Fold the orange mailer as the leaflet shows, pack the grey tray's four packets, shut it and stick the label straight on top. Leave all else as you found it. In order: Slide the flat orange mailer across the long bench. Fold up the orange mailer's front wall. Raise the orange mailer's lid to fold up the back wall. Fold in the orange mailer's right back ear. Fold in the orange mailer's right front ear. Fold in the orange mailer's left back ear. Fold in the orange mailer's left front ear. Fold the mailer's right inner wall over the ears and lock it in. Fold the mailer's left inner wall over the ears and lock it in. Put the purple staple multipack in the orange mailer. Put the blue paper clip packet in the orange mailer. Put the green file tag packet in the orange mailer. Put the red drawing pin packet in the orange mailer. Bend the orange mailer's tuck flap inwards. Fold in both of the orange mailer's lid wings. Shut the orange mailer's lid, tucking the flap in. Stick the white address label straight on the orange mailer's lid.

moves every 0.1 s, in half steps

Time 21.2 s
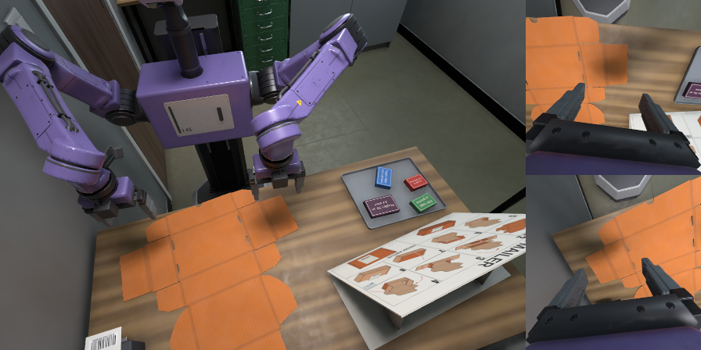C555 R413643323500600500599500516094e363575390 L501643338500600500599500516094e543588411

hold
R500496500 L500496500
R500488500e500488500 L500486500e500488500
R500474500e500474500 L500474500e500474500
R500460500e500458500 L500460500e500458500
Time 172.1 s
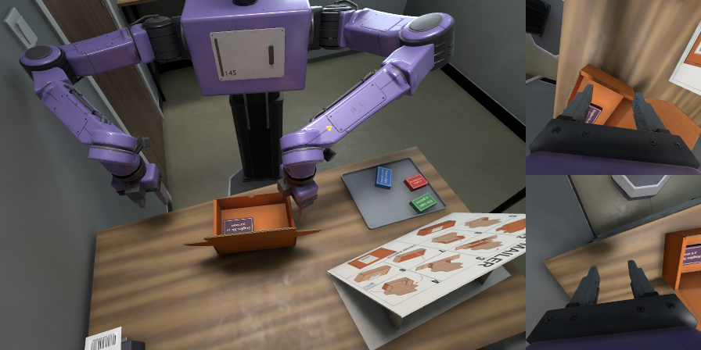C555 R419653340500600500599500512050e362591401 L516655336499600500545500411068e578577384

L649504527502454499500e607496572
L645506543502456499500e602500582
L639506558502456499500e602508595
L632508575502456499500e601522609
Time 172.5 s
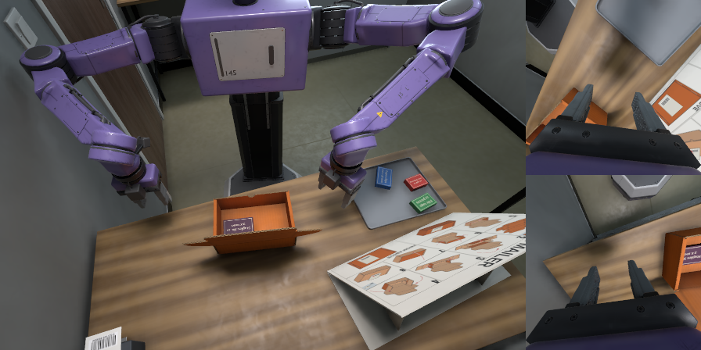C555 R419653340500600500599500512050e362591401 L541656345499600499568500427068e597577399

L627510584502454499500
L624512590502454499500
L624514590502454499500
L622518588502454499500
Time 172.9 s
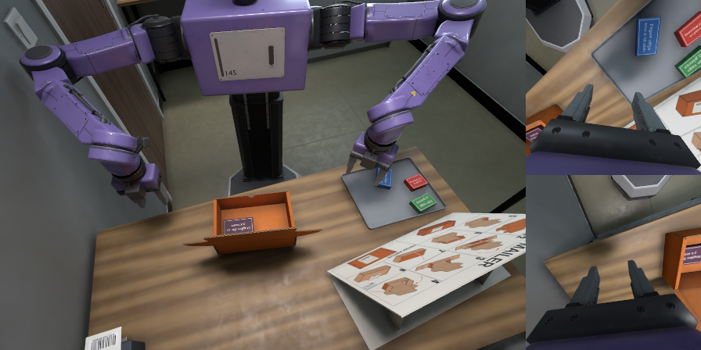C555 R419653340500600500599500512050e362591401 L564658361499600499586500449068e613585423

L620530582503456497500
L610558564503464497500
L598580543503474497500
L566566523503484497500
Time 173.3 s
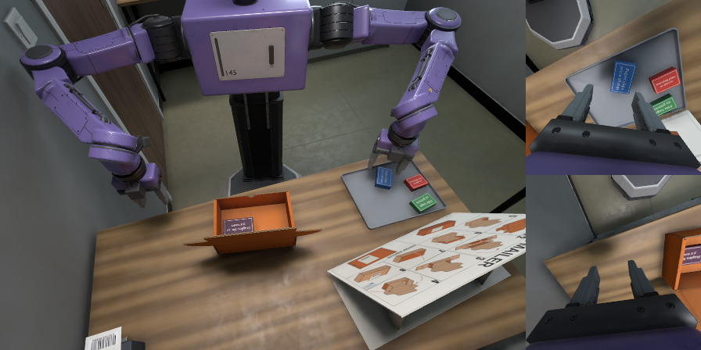C555 R419653340500600500599500512050e362591401 L583668371499600500595500468068e617603446

L532536510
L508510504502498499500
hold
hold
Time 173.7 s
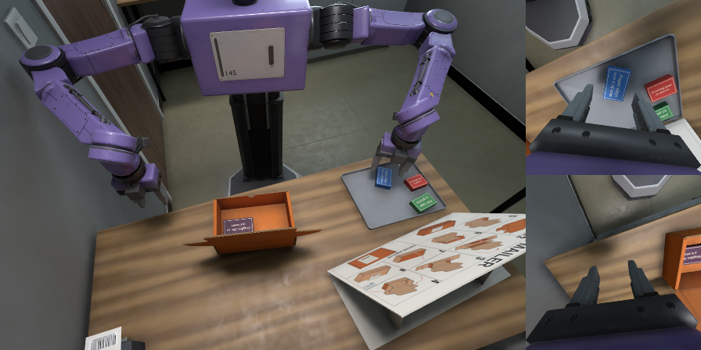C555 R419653340500600500599500512050e362591401 L585670372500600500595500470068e617605449

hold
hold
L506528501500502500490
L508554501
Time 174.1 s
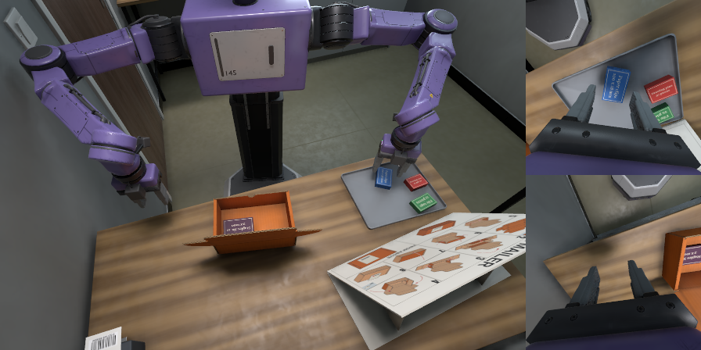C555 R419653340500600500599500512050e362591401 L585673372500600501595500469058e617605449

L508562501
L504550499
L502534499
L500522500
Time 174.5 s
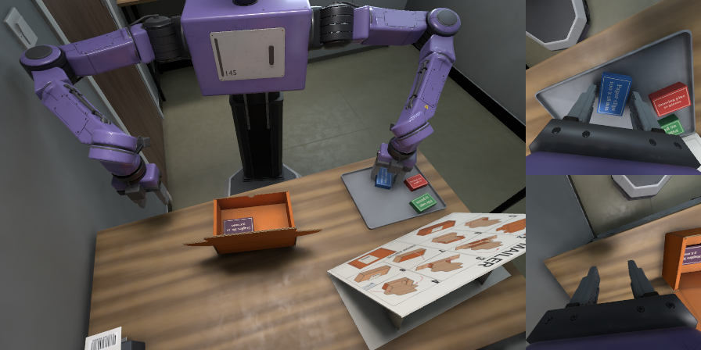C555 R419653340500600500599500512050e362591401 L586682372500600501595500469058e617604446

hold
hold
hold
L500500500498500501497
hold
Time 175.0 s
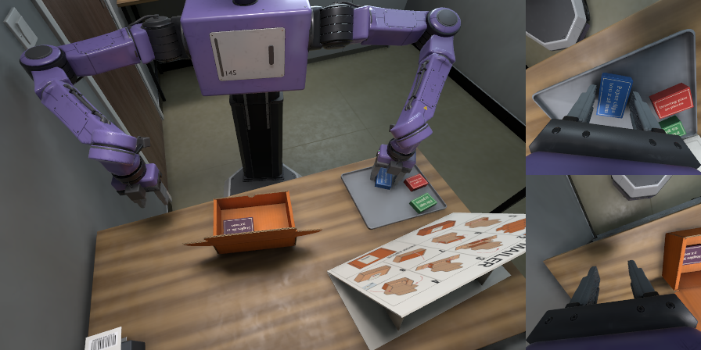C555 R419653340500600500599500512050e362591401 L586683372500600500595500469058e617604446

L500500500500500500497
hold
L500500500500500500497
hold
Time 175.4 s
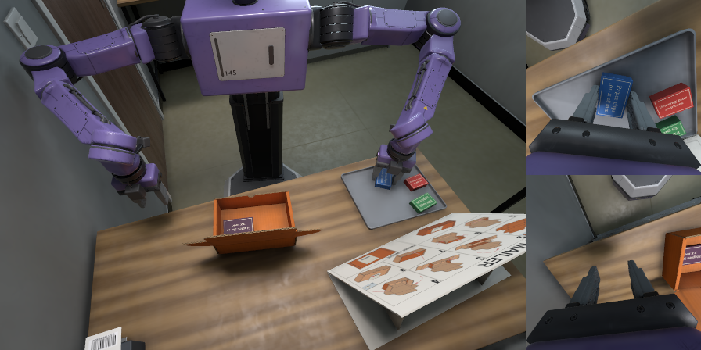C555 R419653340500600500599500512050e362591401 L586683372500600500595500469049e617604446

L498500501500500500497
hold
L500498500500500500497
hold
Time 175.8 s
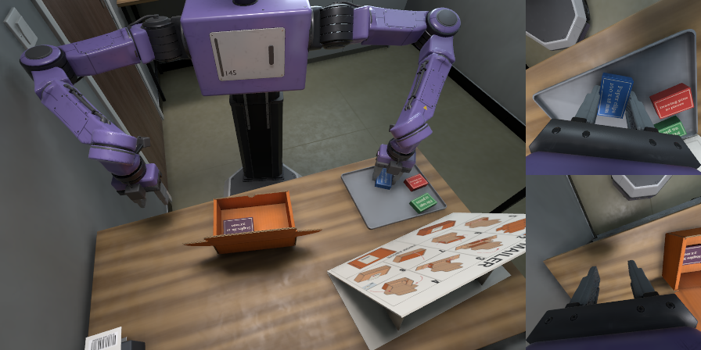C555 R419653340500600500599500512050e362591401 L586683372500600500595500469045e617604446

L500500500500500500497
L500500500
hold
hold
L500478500
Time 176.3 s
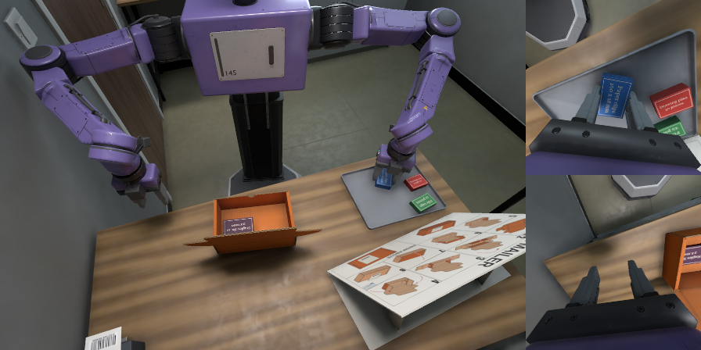C555 R419653340500600500599500512050e362591401 L586683372500600500595500469044e617604446

L500452500
L499410498500504500500
L492384496500510500500
L462384477500524500500
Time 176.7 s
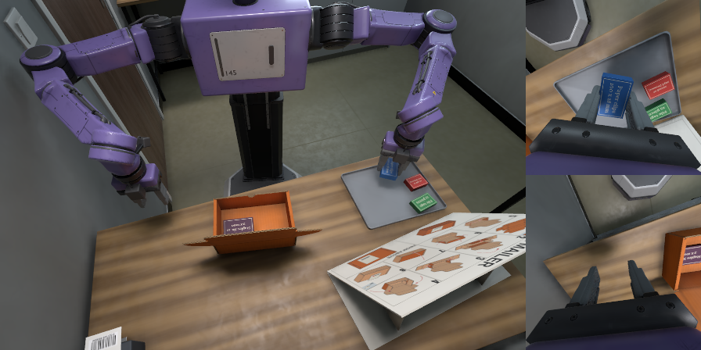C555 R419653340500600500599500512050e362591401 L585666371499600500594500465044e617606449

L429406458500538500500
L398442436502548499500
L382472426502550499500e473388364
L375490422500550500500e450398355
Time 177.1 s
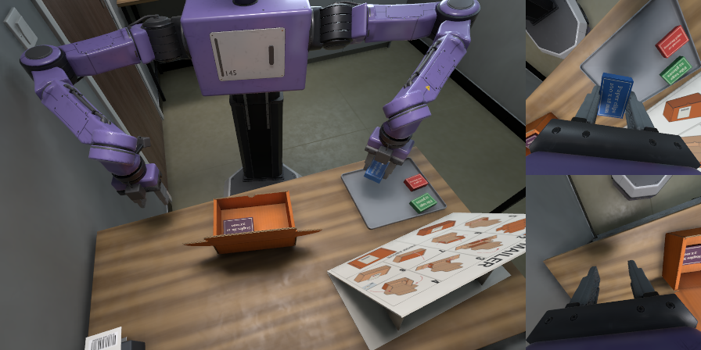C555 R419653340500600500599500512050e362591401 L571656362501600500582500443044e616590431

L374496423498550501500e434422360
L372496424498552501500e424446368
L371498425500552503500
L367500431500552503500
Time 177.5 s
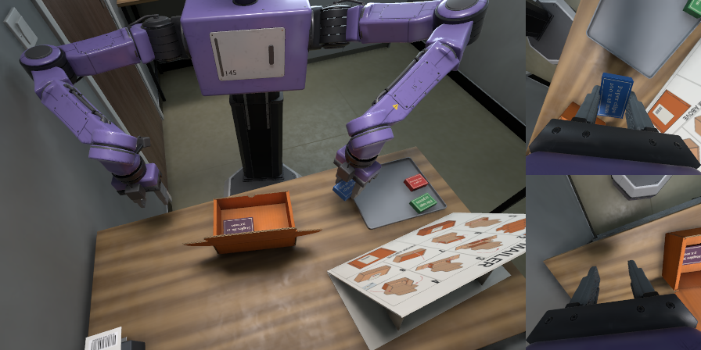C555 R419653340500600500599500512050e362591401 L545656346501600501557500418044e603578406

L364500436498550501500
L358502451498550501500e402500410
L356502464498552501500e401508421
L353506476497552503500e397516429
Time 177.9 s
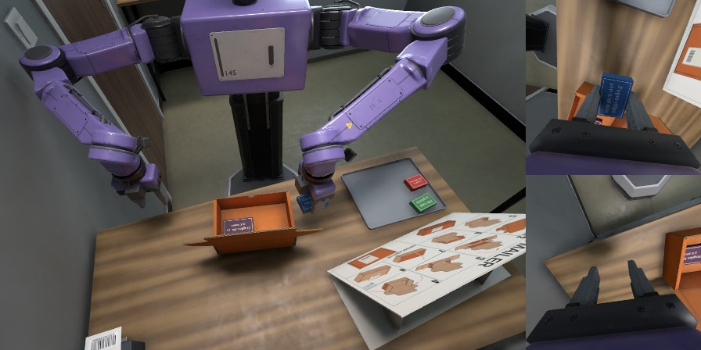C555 R419653340500600500599500512050e362591401 L520656337501600501528501404044e585576389

L357514484497548503500e395518439
L369540489500532503500e398532446
L389572491e405546454
L427606493e431560467
